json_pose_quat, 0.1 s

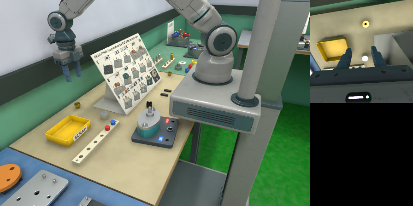R 597 223 183, -1 0 -100, -4 -100 0, 47. Base. Camera -44 831 550, 34 -78 -52, -92 -40 0
{"arm": {"position": [0.597, 0.223, 0.183], "rotation": [0.001, -1.000, 0.022, 0.003], "gripper": 0.047}, "base": [0.000, 0.000, 0.000]}

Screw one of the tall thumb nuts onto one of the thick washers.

{"arm": {"position": [0.631, 0.209, 0.129], "rotation": [0.002, -1.000, 0.010, 0.000]}}
